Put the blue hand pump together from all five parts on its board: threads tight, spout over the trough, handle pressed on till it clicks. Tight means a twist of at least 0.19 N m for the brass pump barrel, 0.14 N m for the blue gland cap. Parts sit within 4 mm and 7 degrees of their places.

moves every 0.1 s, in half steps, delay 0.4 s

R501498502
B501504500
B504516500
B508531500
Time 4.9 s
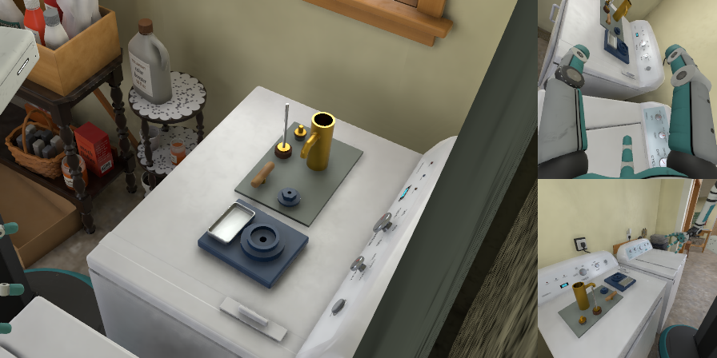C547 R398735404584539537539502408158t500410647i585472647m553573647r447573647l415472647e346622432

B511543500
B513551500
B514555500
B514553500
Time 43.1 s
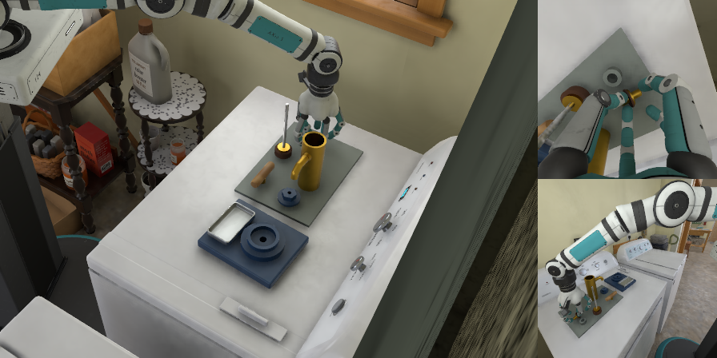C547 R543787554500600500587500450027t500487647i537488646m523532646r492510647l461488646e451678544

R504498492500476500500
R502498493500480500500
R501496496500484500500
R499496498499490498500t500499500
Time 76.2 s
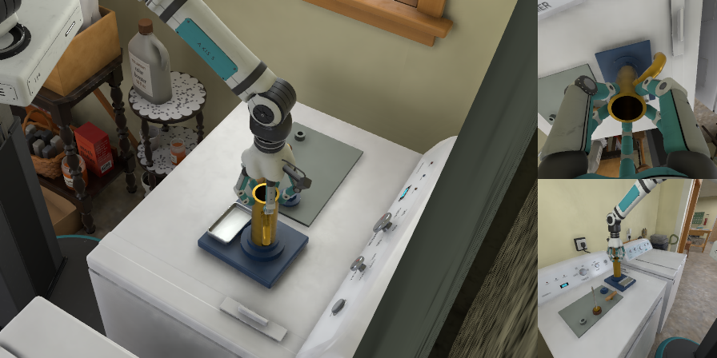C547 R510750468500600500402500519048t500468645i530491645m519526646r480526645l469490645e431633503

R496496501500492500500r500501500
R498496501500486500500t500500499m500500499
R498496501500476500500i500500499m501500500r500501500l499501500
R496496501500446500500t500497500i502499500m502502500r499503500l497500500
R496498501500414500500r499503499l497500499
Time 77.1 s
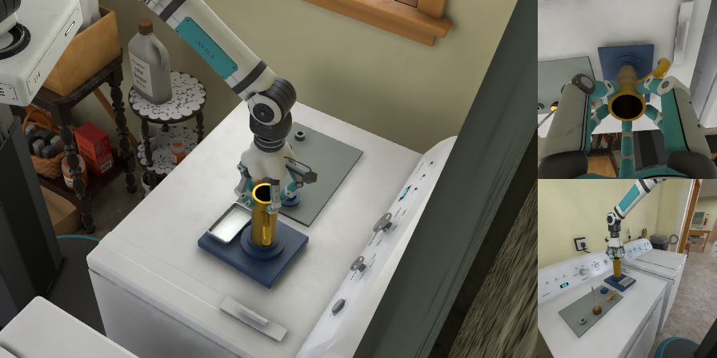C547 R510750468500600500400500494055t500464645i534490646m521529646r478529646l466489646e431633503

R497498499500396500500t500498501
R498498501500396500500i501499500
R498498501500396500500m501501500
R498498501500396500500
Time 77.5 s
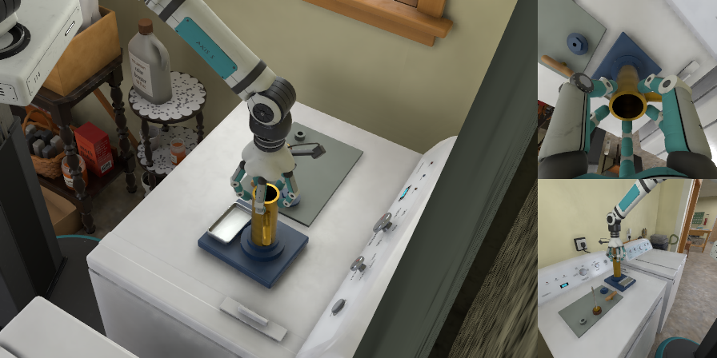C547 R510750468500600500433500426058t500463645i535489646m522530646r477530646l464489645e431633503

R497498499500396500500l499500500
R497498499500396500500
R498498501502396499500
R498498501502396499500
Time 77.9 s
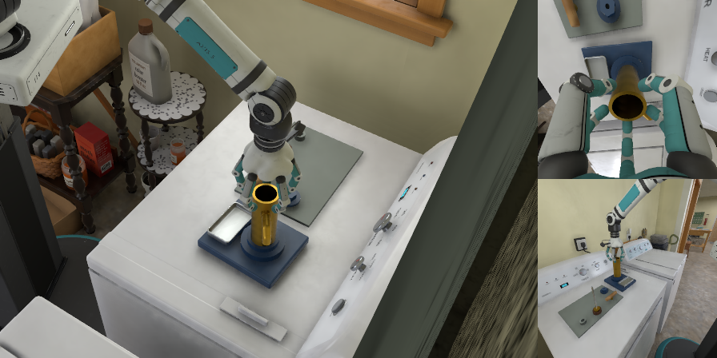C547 R510750468500600500514500401061t500461646i537488646m523531646r477531646l464488646e431633503

R497498499500398500500
R497498499500398500500
R498498501500396500500
R496498501500396500500
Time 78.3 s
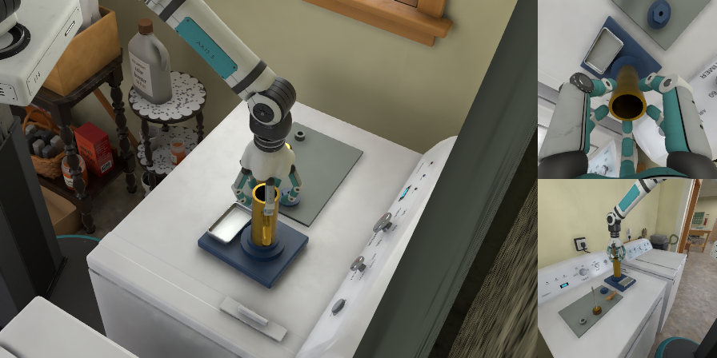C547 R510750468500600500580500440062t500461646i537488646m523532646r477531646l463488646e431633503

R496498501500396500500
R498498501500396500500
R498498501500396500500
R498498501500396500500
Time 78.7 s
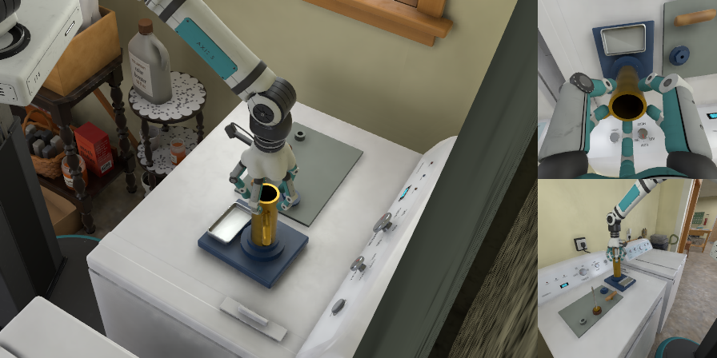C547 R510750468500600500600500503062t500461646i537488646m523532646r477531646l463488646e431633503

R498498501500396500500
R497498499499396498500
R497498499499396498500
R496496501500396500500
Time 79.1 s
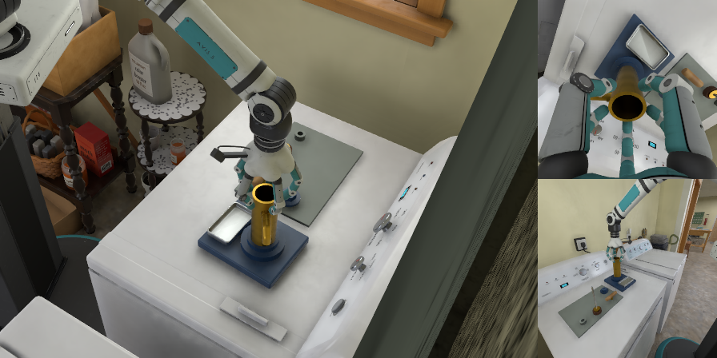C547 R510750468500600500561500579062t500461646i537488646m523532646r477531646l463488646e431633503

R496498501501398502500
R498498501500428500500
R497498499500470500500
hold
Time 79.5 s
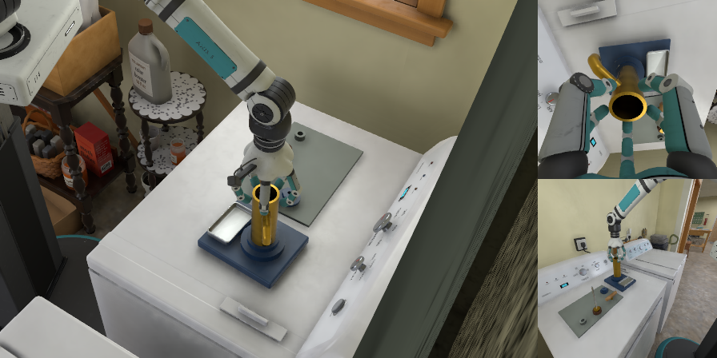C547 R510750468500600500498500600062t500461646i537488646m523532646r477531646l463488646e430633503

hold
R498500501
R498500501499504498500t500504500i497501500m498498500r502498500l503501500
R498498501499506498500m498497500r502497500l504501500
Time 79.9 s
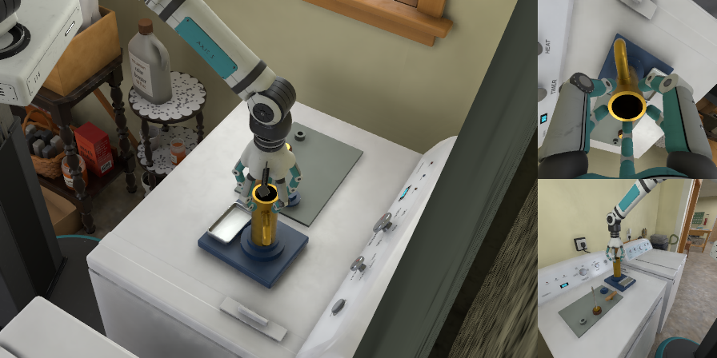C547 R510749468500600500448500585062t500461646i537488646m523532646r477531646l463488646e431633503

R498496501500508500500t500504500i497501500
R498498501500512500500t500503500i496501500m498497500r502497500l504501500
R498498501500524500500t500501500i500500501m500500501r500500501l499500500
R496498499500554500500t500511496i486505495m491488495r509488495l514505495
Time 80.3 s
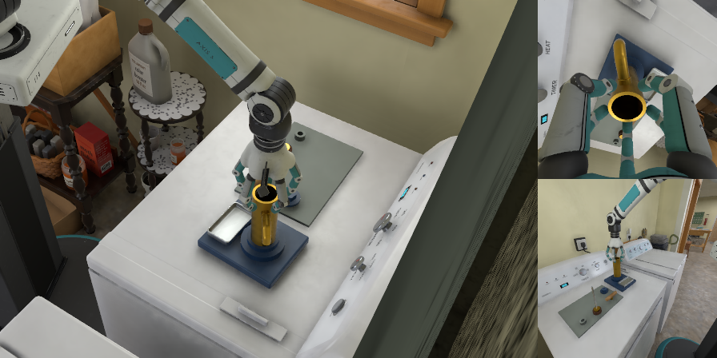C547 R510750468500600500450501587057t500464646i535488646m522530646r479530646l465488646e430633503

R496498499500586500500t500521490i473509486m483477486r517476486l527509486
R498498501500600500500t500524488i469510482m480474482r519472481l532510482
R498498501500602500500t500520491i475509486m483478486r516475485l527508486
R498496501500604500500t500519491i476508487m484479487r515476486l526508487
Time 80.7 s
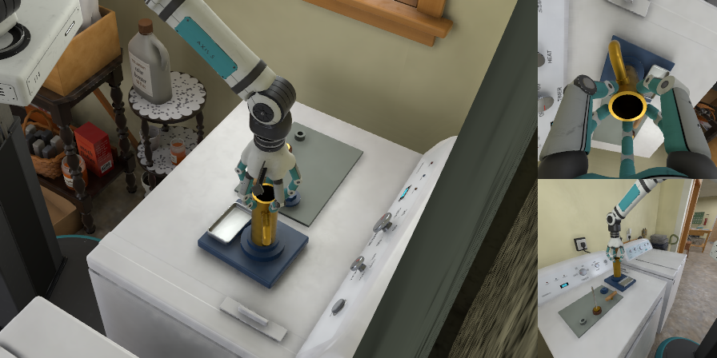C547 R510750468500600500464500593054t500465647i533489647m521529647r480528647l467489646e431633503

R498496501500604500500t500518492i477508488m485480488r514477487l525508488
R498498501500602500500
R497496499500602500500
R497496499500604500500m484481488r513477487l524508488
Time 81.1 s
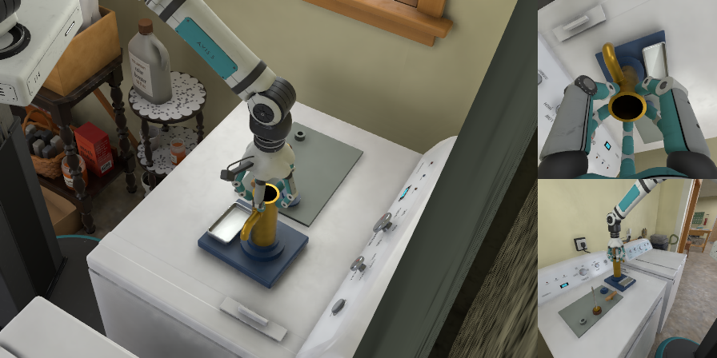C547 R510750468500600500545500589049t500468645i530490645m519526645r482527646l469490645e431633503

R497498499499604498500
R497498499499602498500
R497496499500602500500
R497496499500602500500
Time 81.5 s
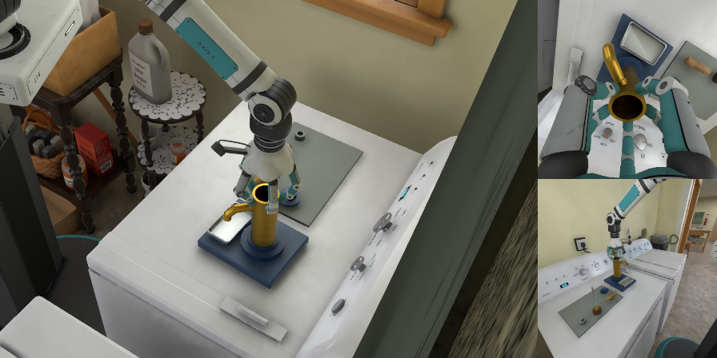C547 R510750468499600500595501533049t500468645i530490645m520526645r482527646l469490645e431633503

R497498499500604500500
R497496499499604498500
R497496499499602498500
R497498499500602500500
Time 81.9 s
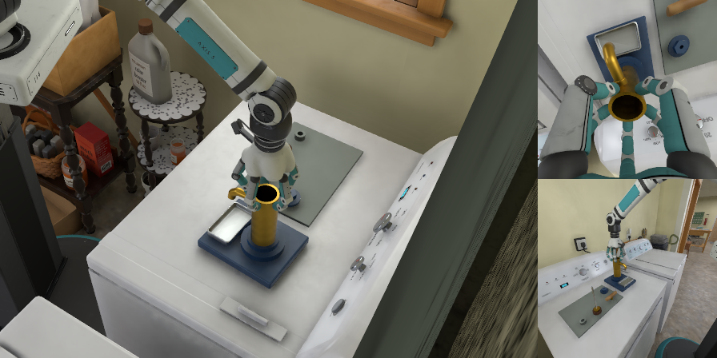C547 R510750468499600500591500458049t500468645i530490645m519526645r481527646l469490645e431633503

R497498499500604500500
R496496499500604500500
R496496499500602500500
R496498499500602500500i478508489r512476487
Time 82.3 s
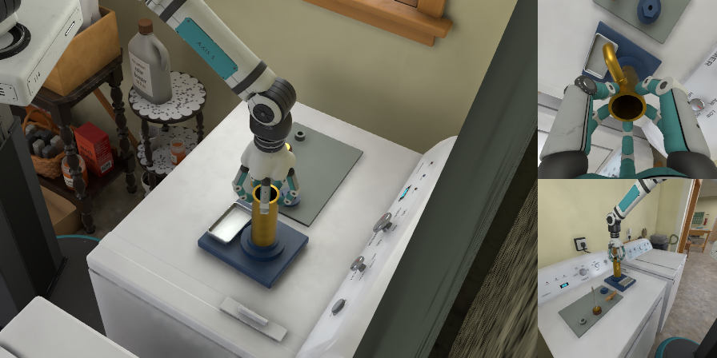C547 R510750468500600500544500410049t500468645i530490645m519526645r481527646l469490645e431633503

R496498499498602501500
R496496499498604501500
R496496501500604500500
R496498501500600500500
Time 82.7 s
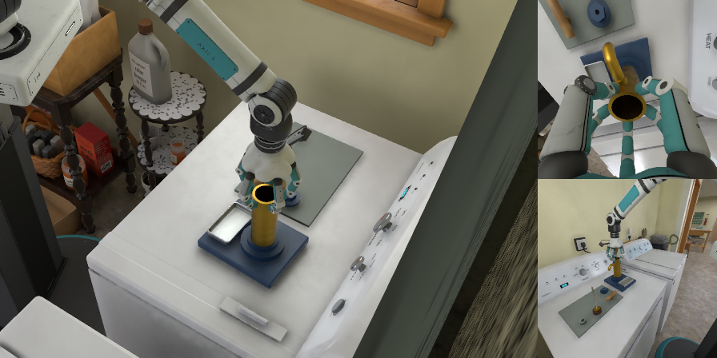C547 R510750468500600501460500408049t500468645i530490645m519526645r481527646l469490645e431633503

R496496499500568500500
hold
hold
R496496501498500501500i478507489m485481489l524510488
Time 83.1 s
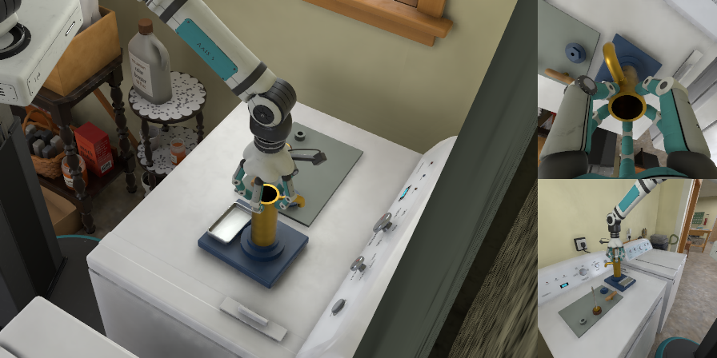C547 R510750468500600501412500453049t500468645i530490645m519526645r481527646l469489645e431633503

hold
R496496501500500500500
hold
Rt500515493i481506491m487484491r511480489l521509490
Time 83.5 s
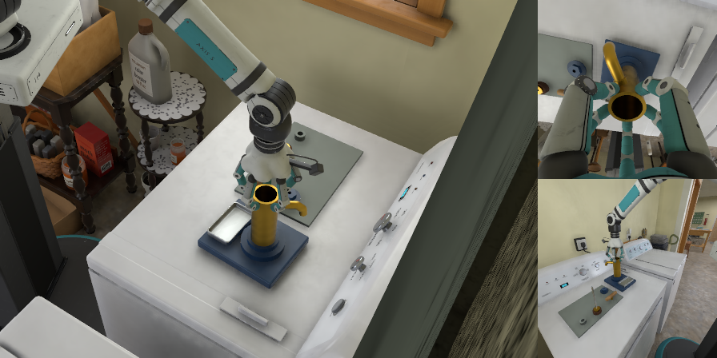C547 R510750468500600500404500473049t500468646i530490645m519526645r481527646l469489645e431633503

R496496501500498500500t500507498i492503497m495493497r505491497l509504497
R496496501500496500500t500499500i500500501m500500501r500500501l501500500
R496498501500494500500i501500500m500501500r500501500l499500500
R496498501500494500500
R498498501500488500500t500500499i500500499m500500499r500500499l500501499
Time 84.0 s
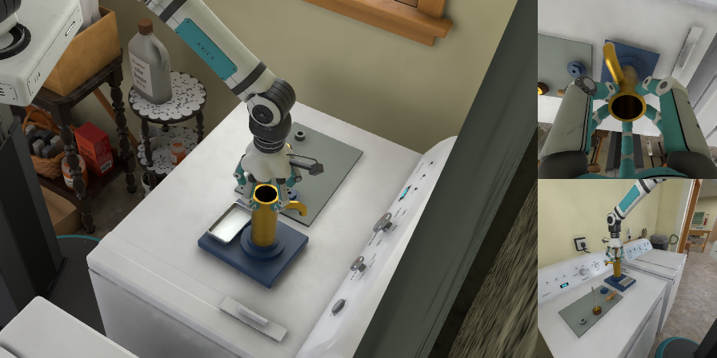C547 R510750468500600500404500473049t500468645i530490645m519526645r481527646l469489645e431633503

R498498501500480500500t500499499i501499499m501501499r499502499l498500499
R498498501500452500500t500498500i502499500m502502500r498502500
R498498501500418500500t500498500i502499500m502502500l498500500
R497498499500400500500t500499500m501501500r499501500l499500500
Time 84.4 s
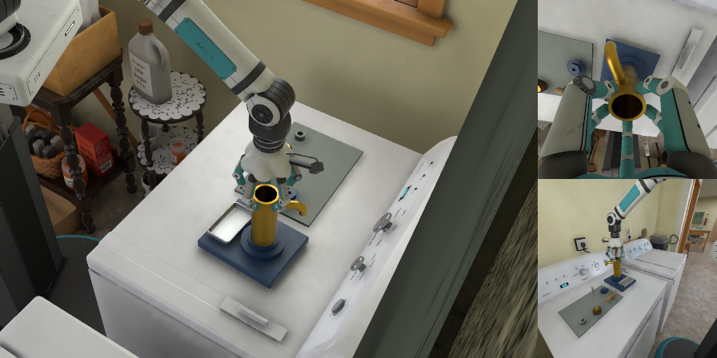C547 R510750468500600500405500469053t500465646i533490646m520528646r480528646l467488646e431633503

R497498499500396500500t500499500i501499500m501501500r499501500l499500501
R497498499500396500500t500498501i502499501m501501501l498500501
R498498501500396500500r499501501
R498498501500396500500m501501501r499501501l499500501
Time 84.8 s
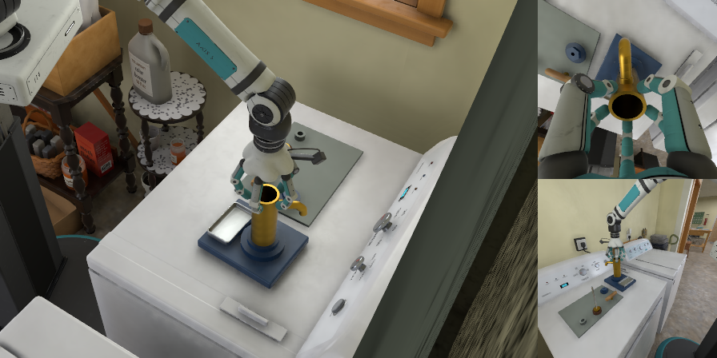C547 R510750468500600500422500438057t500463646i535489645m521530645r478530646l465488645e431633503

R498498501500396500500
R498498501500396500500i501500500
R498498501500396500500
R497498499500398500500
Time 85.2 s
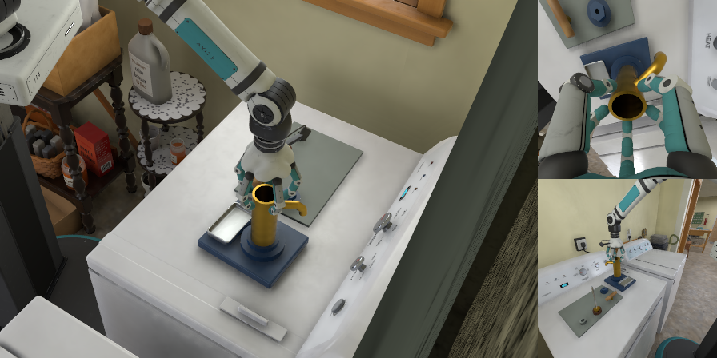C547 R510750468500600500488500401060t500462646i536488646m522531646r477531646l464488646e431633503

R497498499500398500500
R498498501500396500500
R496498501500396500500
R496498501500396500500
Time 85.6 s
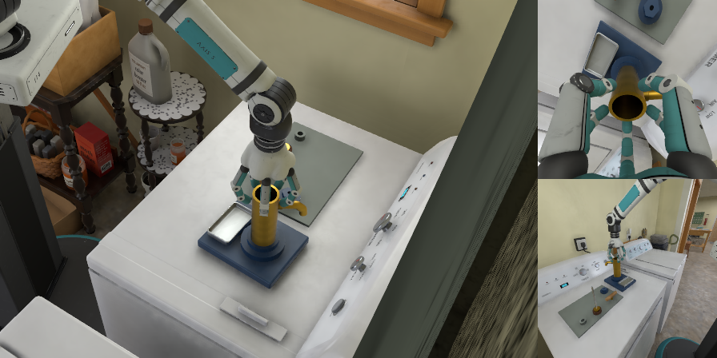C547 R510750468500600500562500421062t500461646i537488646m523531647r477532647l463488647e431633503

R497498499500396500500
R497498499500396500500
R498498501500396500500
R498498501500396500500
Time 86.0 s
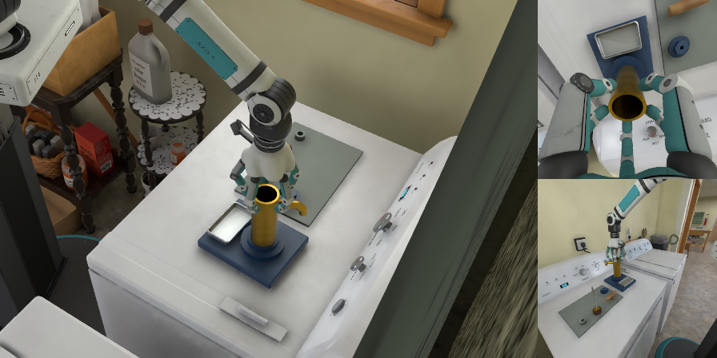C547 R510750468500600500600500497062t500461646i537488646m523531647r477532647l463488647e431633503

R498498501500396500500
R496498501500396500500
R496498501500396500500
R497498499500396500500
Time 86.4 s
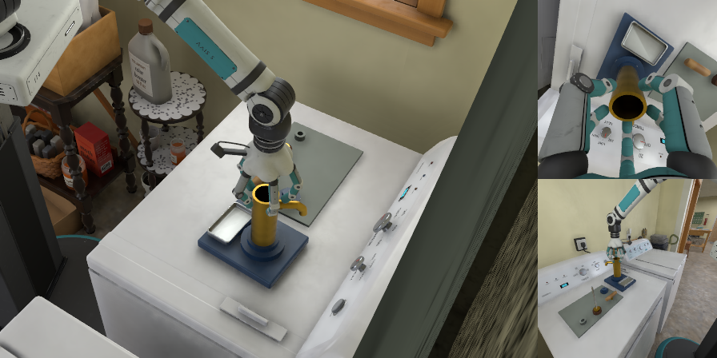C547 R510750468500600500573500568062t500461646i537488646m523531647r477532647l463488647e431633503

R497498499500398500500
R498498501500398500500
R498498501500398500500
R498498501500430500500
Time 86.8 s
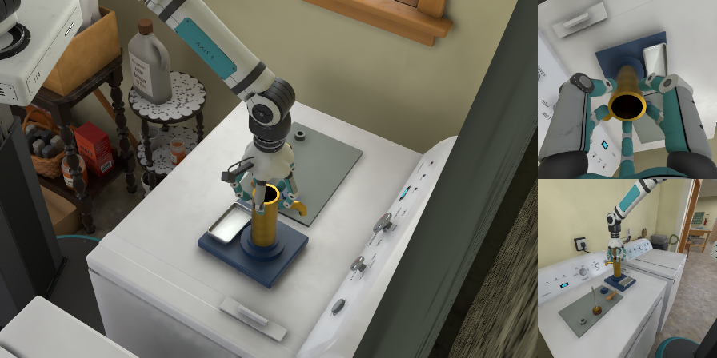C547 R510750468500600500504500600062t500461646i537488646m523531647r477532647l463488647e431633503

hold
R497498499499496498500
hold
R498498501500500500500
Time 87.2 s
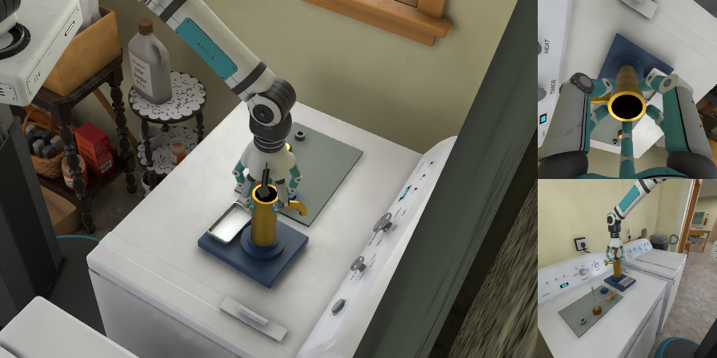C547 R510750468500600500441500580062t500461646i537488646m523531647r477532647l463488647e431633503

hold
R498498501t500501500i499500500m499499500r501499500l501500500
R497498499500502500500t500504500i496501500m497496500r503496500l505501500
R496498499500504500500t500505500
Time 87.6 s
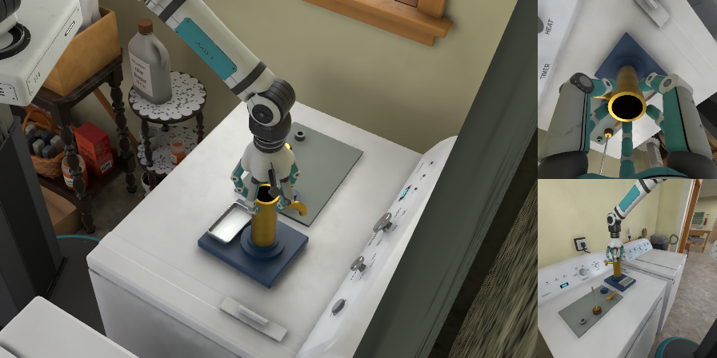C547 R510750468500600500431500573062t500461646i537488646m523531647r477532647l463488647e431633503

R496498501500506500500t500505500i496502500m497496500r503496500l505502500
R498496501500506500500t500502499i496501499m498496499r503496499l505502499
R498498501500510500500t500512495i483506493m489485492r511485492l518506492
R497498499500520500500t500521490i473509486m482476485r517476485l529509484
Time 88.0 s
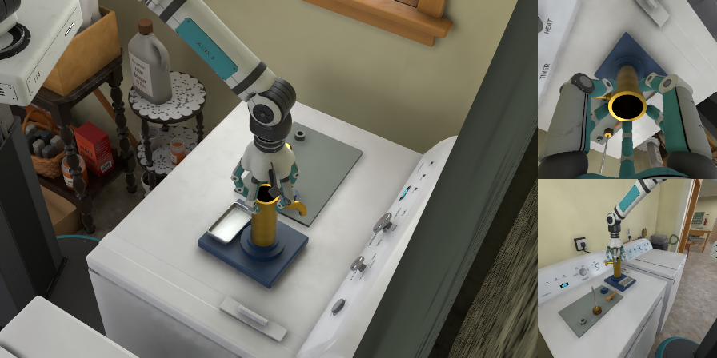C547 R510750468500600500432500573059t500462646i536488646m522530647r477530647l464488647e431633503

R497496499499548498500t500519491i475508487m483478486r515478486l527508485
R497496499499582498500t500518492i477508489m484480488r514479488l526507487
R497496499500600500500
R497496499500604500500
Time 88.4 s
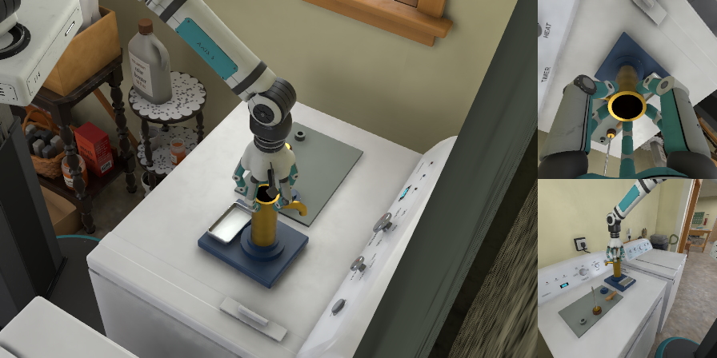C547 R510750468500600500436500577051t500466646i532489646m520526646r481527646l468490647e431633503

R497496499500604500500
R497496499500604500500
R497496499500604500500
R497496499499604498500
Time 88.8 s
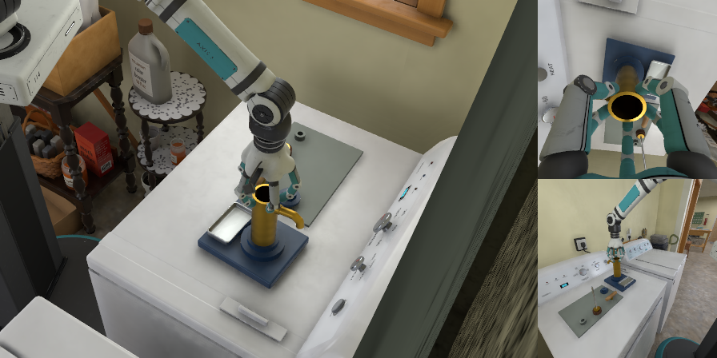C547 R510750468500600500483500599049t500467645i531490645m519526646r481526646l468490646e431633503

R497496499499604498500
R497496499500604500500
R497496499500604500500
R496496499500604500500r513478488l526505487
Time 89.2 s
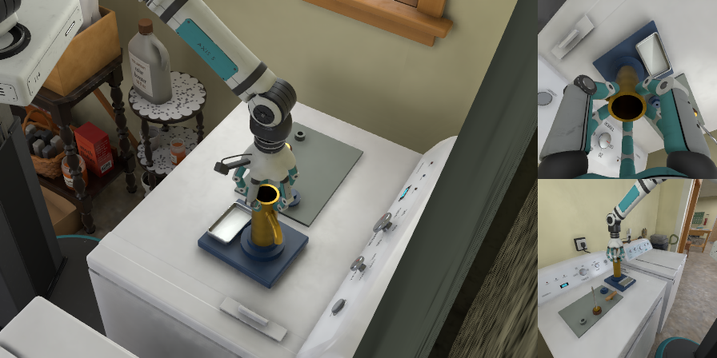C547 R510750468500600500557500582049t500467645i531490645m519526646r481526646l468490646e431633503

R496496499500604500500
R496496499500604500500
R496496499500604500500
R496496499500604500500
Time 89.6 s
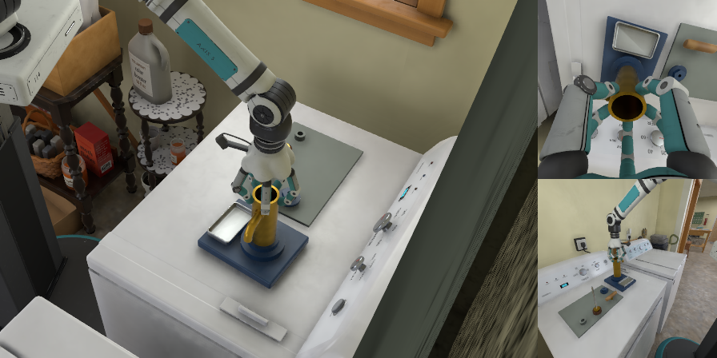C547 R510751468500600500600500508049t500467645i531490645m519526646r481526646l468490646e431633503

R496496499500604500500
R496496501500604500500
R496496501500604500500
R496496501500604500500
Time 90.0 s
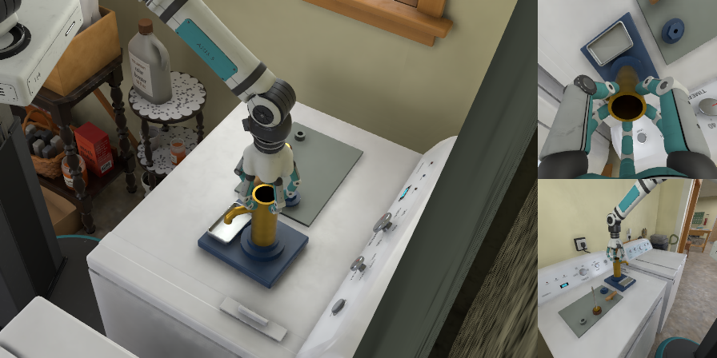C547 R510751468500600500582500443049t500467646i531490645m519526646r481526646l469490646e431633503

R496496501500604500500
R496496501500604500500
R498496501500604500500
R498496501500604500500
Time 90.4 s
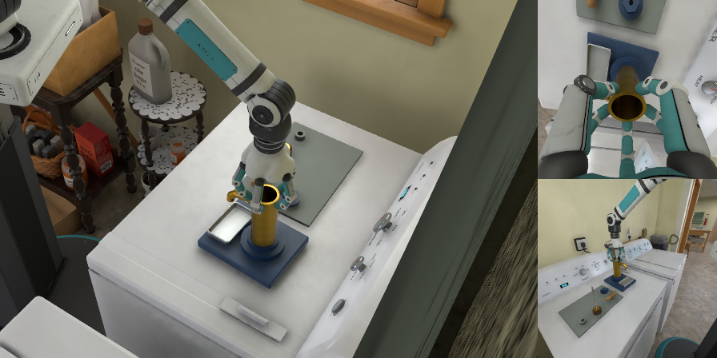C547 R510751468500600500519500402049t500467646i531490645m519526646r481526646l469489646e431633503

R498496501500604500500
R498496501500602500500
R498496501500570500500
R498496501500528500500
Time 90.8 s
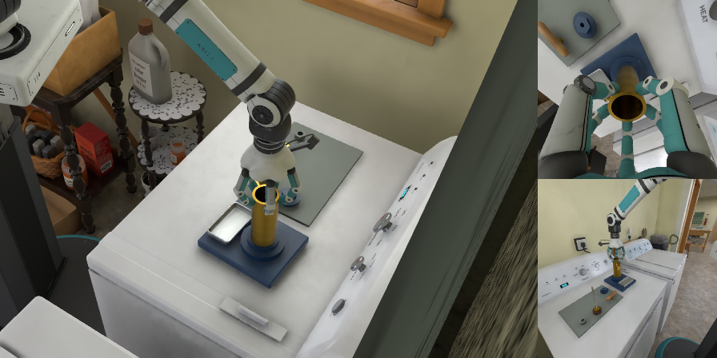C547 R510751468500600500444500417049t500467646i531490645m519526646r481526646l469489646e431633503

hold
hold
hold
Rt500515494i480505491m486483490r512482491l523506490
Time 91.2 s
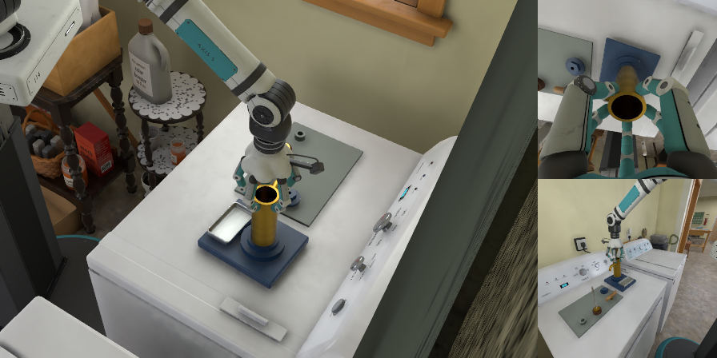C547 R510751468500600500404500471049t500467646i531490645m519526646r481526646l469489646e431633503

R498496501500496500500t500506498i491502497m494493497r505492497l510503497
R498496501500494500500t500499500i500500501m500500501r500500501l500500501
R498496501500492500500i501500500m501500500r500501500l500500499
R496496501500486500500m501500499l500500499
R496498501500476500500t500500499i500499499m501500499r500500499l500500499
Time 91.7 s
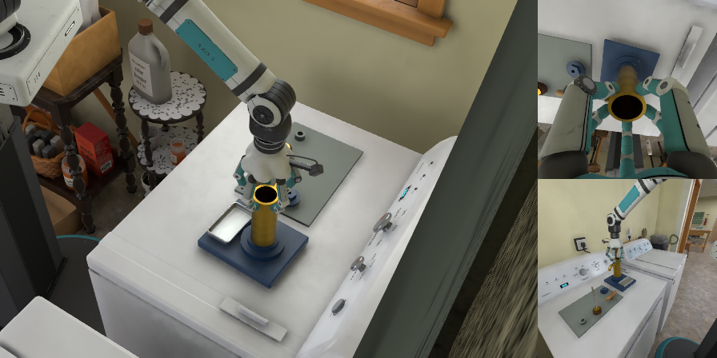C547 R510751468500600500404500473049t500467646i531490645m519526646r481526646l468489646e431633503

R498498501500446500500t500498499i501499499m501501499r499501499l498499499
R498498501502414499500t500497500i502499500m502502500r499502500l497499500
R498498501502398499500t500498500i502499500r499502500l498499500
R497498499500396500500t500500501i501499500
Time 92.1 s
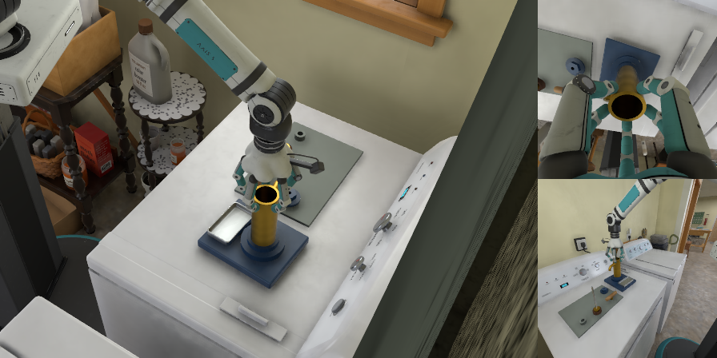C547 R510750468500600500406500466053t500465646i533490646m520528646r479528647l467489646e431633503

R497498499500396500500t500500501i501499500m501502500r499502500l499500500
R498498501500396500500t500499501i502499501l498500501
R496498499500396500500m501502501
R496498499500396500500r499501501
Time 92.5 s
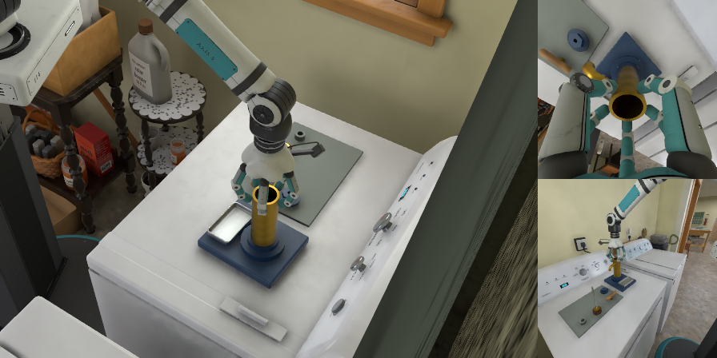C547 R510750468500600500446500416058t500462645i535489646m522530646r478529646l465488646e431633503

R498498501500398500500t500499500
R498498501500398500500t500499500
R498498501500396500500
R497498499500396500500
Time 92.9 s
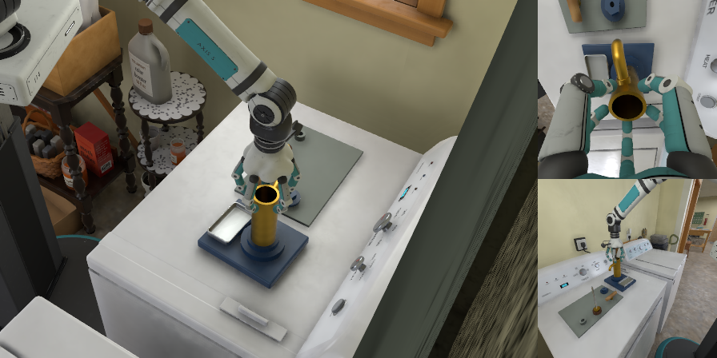C547 R510750468500600500512500401060t500462646i536488646m522531646r477531646l463488647e431633503

R497498499500396500500
R498498501500396500500
R496498501500396500500
R496498501500396500500
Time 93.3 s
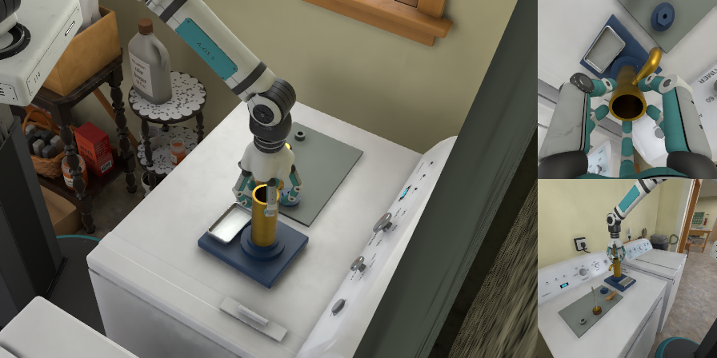C547 R510750468500600500578500437062t500461647i537488647m523532647r477532647l463488647e431633503

R498498501500396500500
R498498501500396500500
R497498499500396500500
R497498499500398500500
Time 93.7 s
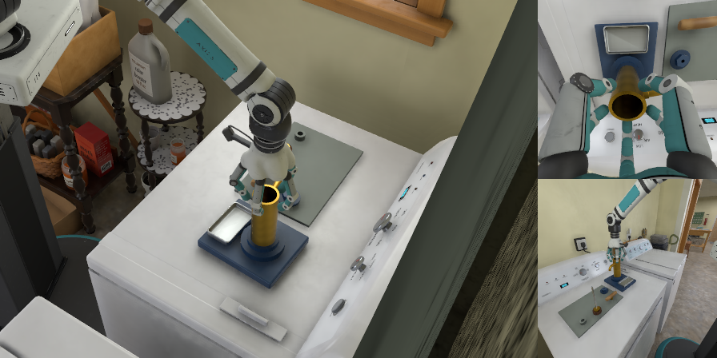C547 R510750468500600500598500520062t500461647i537488647m523532647r477532647l463488647e431633503

R498498501500398500500
R498498501500396500500
R498498501500396500500
R496498499500396500500
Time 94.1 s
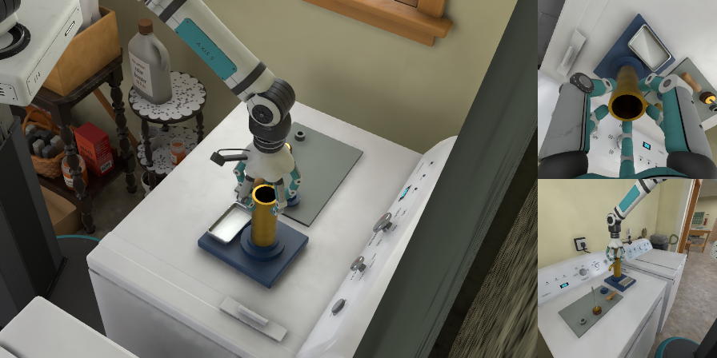C547 R510750468500600500563500577062t500461647i537488647m523532647r477532647l463488647e431633503

R496498499500398500500
R498498501500432500500
R498498501499472498500
hold
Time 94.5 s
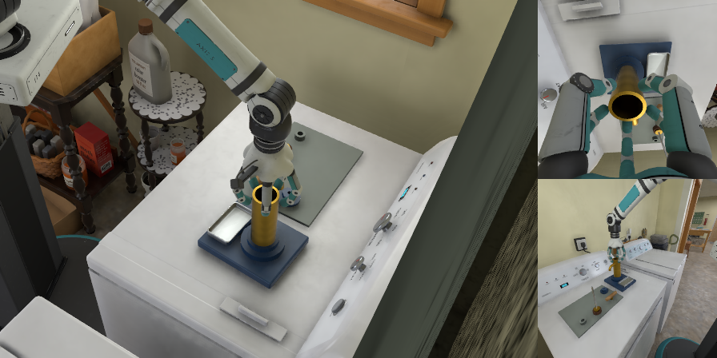C547 R510750468500600500491500600062t500461647i537488647m523532647r477532647l463488647e431633503

hold
R498498501500504500500t500501500i499500500m499499500r501499500l501501500
R498498501500506500500t500504500i496501500m497496500r504496500l505502500
R498498501500506500500t500505500i495501500m497495500r504495500
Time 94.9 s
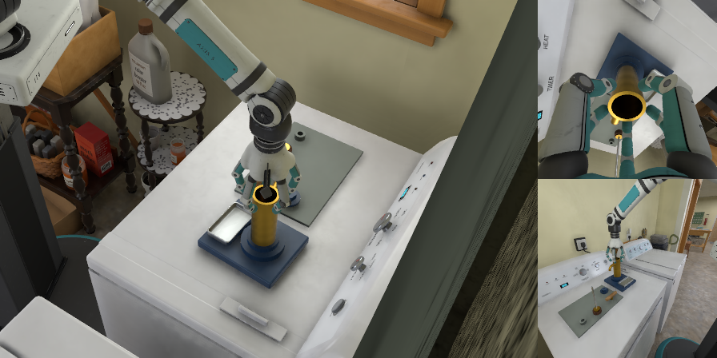C547 R510750468500600500443500582062t500461647i537488647m523532647r477532647l463488647e431633503

R497498499500508500500t500505500i495502500m497495500r504495500l505501500
R497498499500512500500t500505500i495502500m497496500l505501500
R497498499500524500500t500510496i486505494m491488494r509487493l515505494
R498500501500556500500t500520490i473509485m482476484r518474483l529509484
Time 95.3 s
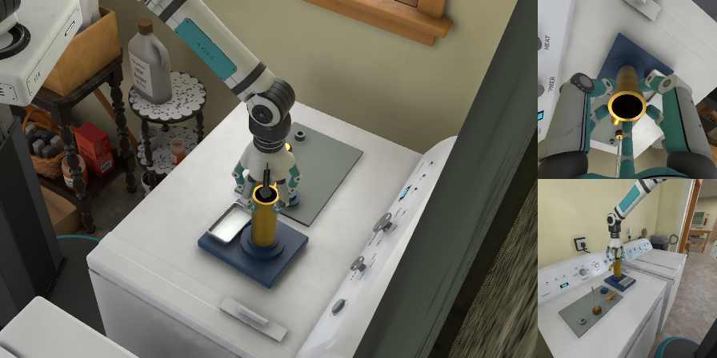C547 R510750468500600500446500584057t500463646i535489647m521530647r479530647l465489647e431633503

R498500501500588500500t500523488i468511481m479472480r521470479l533511480
R498498501500604500500t500521489i471510483m480474482r519473482l530510482
R498496501500606500500t500522489i470511483m479474482r520472481l532510482
R498496501500606500500i469511482m479473481r520471480l532510481
